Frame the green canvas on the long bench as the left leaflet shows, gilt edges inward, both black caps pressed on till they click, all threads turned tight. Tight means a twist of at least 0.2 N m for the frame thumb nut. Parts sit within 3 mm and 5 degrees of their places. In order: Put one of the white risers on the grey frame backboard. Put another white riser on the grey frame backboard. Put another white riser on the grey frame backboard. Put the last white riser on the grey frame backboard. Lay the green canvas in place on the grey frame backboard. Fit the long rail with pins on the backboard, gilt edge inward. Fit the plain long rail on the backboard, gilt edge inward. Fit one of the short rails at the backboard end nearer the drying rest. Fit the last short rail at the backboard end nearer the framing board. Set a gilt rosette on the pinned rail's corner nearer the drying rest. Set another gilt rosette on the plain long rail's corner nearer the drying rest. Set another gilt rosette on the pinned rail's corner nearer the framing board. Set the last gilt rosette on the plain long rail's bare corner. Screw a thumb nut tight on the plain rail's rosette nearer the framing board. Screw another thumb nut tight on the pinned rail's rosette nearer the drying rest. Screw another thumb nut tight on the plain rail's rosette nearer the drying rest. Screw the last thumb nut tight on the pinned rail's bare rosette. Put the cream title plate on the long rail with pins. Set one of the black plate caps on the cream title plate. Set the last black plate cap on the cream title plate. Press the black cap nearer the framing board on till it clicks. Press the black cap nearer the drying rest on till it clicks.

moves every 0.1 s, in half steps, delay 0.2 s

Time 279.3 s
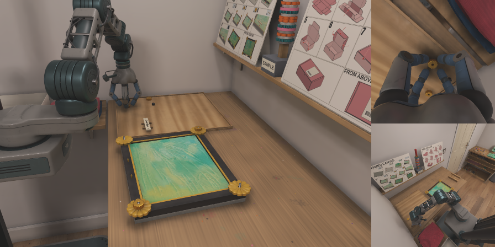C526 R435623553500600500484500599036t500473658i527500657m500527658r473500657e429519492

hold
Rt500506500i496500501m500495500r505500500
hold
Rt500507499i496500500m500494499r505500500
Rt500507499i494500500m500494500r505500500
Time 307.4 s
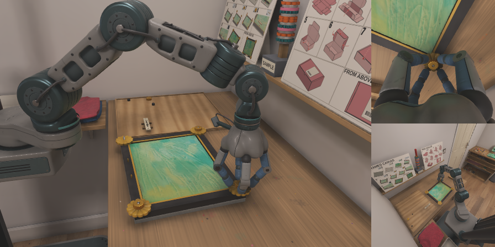C526 R538614403500600500600500506035t500473657i527500657m500527657r473500657e472520411

R500500500500382500500
R498498499500382500500
R499500502500382500500
R502500501500382500500
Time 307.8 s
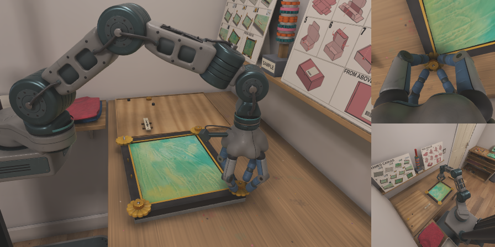C526 R538614403500600500551500586035t500473657i527500657m500527657r473500657e471522408

R501500498500382500500
R500500500500380500500
R499500502500380500500
R500500500500382500500e495510493
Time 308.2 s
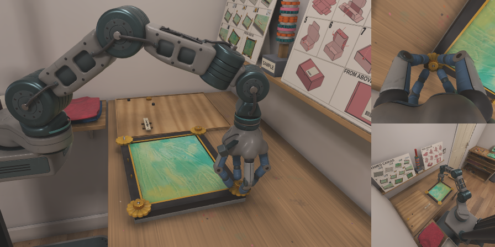C526 R538614403500600500479500598035t500473657i527500657m500527657r473500657e471523408

R500500500500382500500
R498500499500390500500
R500500500500428500500
hold
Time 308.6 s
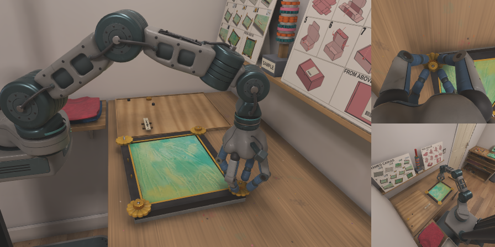C526 R538614403500600500409500540035t500473657i527500657m500527657r473500657e470525406

hold
hold
R500500500500500500500
Rt500504500i496500500m500496500r504500500
hold
